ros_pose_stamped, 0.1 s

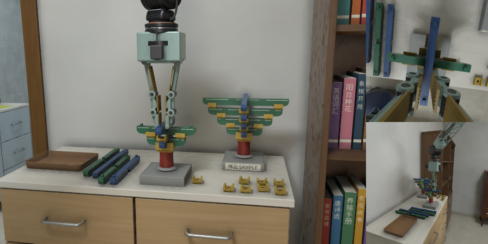R 742 -420 183, 0 0 -100, 0 -100 0, 15. Camera -260 -678 378, 96 19 -19, 20 -98 -1
pose: {position: {x: 0.7421, y: -0.4197, z: 0.1826}, orientation: {x: 1.000, y: 0.000, z: -0.002, w: 0.001}}
gripper: {position: 0.0149}

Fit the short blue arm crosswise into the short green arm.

pose: {position: {x: 0.7421, y: -0.4197, z: 0.1746}, orientation: {x: 1.000, y: 0.000, z: -0.001, w: 0.002}}
gripper: {position: 0.0002}
